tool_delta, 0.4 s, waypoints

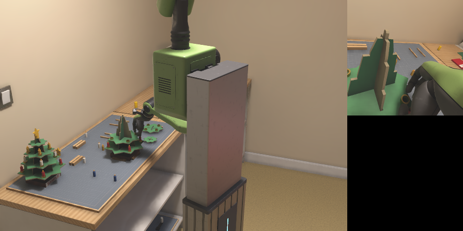R -200 835 1777, -20 98 -8, -36 0 93, 14, tips 17 26 106, 18 67 108, 6 43 73, -10 40 65. Base. Camera 949, 0 38 92, 100 1 0

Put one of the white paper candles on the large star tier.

R470508473500500500499t499499500i499500500m500500501r500500500 B500500500
